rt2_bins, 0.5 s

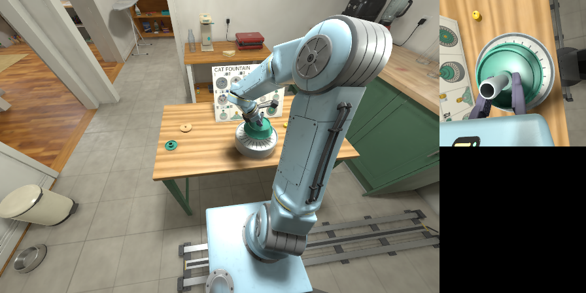R 477 -68 1019, 1 -58 -82, -100 0 -1, 30. Base. Camera 14 175 1491, 60 -7 -80, -12 -99 0

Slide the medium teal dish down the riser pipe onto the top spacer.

0 127 128 138 128 128 128 129 128 128 128
